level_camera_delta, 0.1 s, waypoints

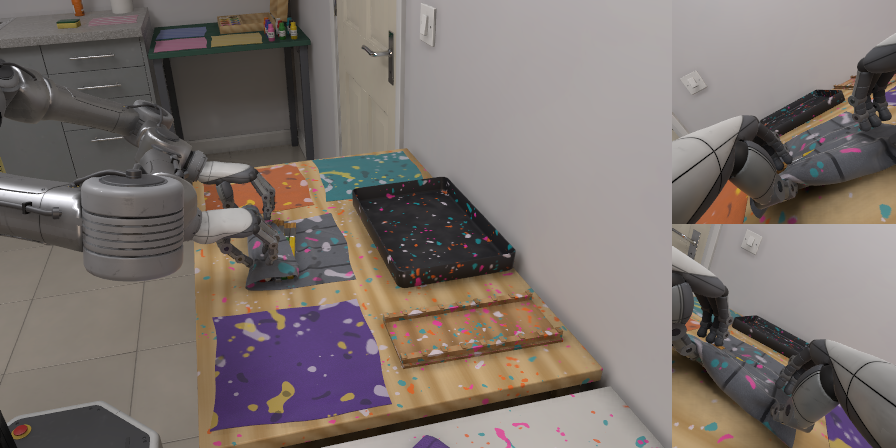R -171 579 914, 29 92 24, 92 -34 20, 21, tips 16 32 134, 25 69 135, 7 69 135, -11 70 131. L -187 577 1061, 37 93 -9, -92 34 -21, 23, tips 15 -31 134, 25 -70 135, 6 -70 135, -11 -71 131. Base. Camera 1427, -2 49 87, 100 4 0

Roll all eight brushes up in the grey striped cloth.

R500498500500500500505t499496500i500503500m500503500r500503500 L500498501500500500503t500500500i500497500m500498500r500497500 B500500500
